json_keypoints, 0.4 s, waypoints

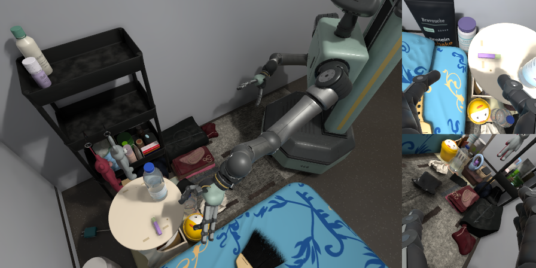R 391 18 368, 41 85 -34, 77 -12 63, 126, tips 0 -75 145, 23 74 147, 0 74 147, -23 74 147. L 513 839 582, 54 54 -65, 70 -72 -2, 80, tips 0 50 145, 23 -103 129, 0 -48 146, -23 -99 132. Camera 398 1082 1352, 16 -58 -80, -97 -24 -2
{"right": {"points": [342.1, -83.8, 408.4, 335.3, 26.6, 321.9, 447.4, 9.1, 413.9], "thumb": [0.0, -75.3, 145.1], "index": [23.0, 73.6, 146.7], "middle": [0.0, 73.6, 146.7], "ring": [-23.0, 73.6, 146.7]}, "left": {"points": [449.1, 774.0, 659.4, 548.4, 803.2, 580.7, 478.4, 875.0, 582.9], "thumb": [0.0, 50.2, 145.0], "index": [23.0, -102.6, 129.2], "middle": [0.0, -47.8, 146.5], "ring": [-23.0, -98.8, 132.5]}}

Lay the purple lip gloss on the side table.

{"done": true}
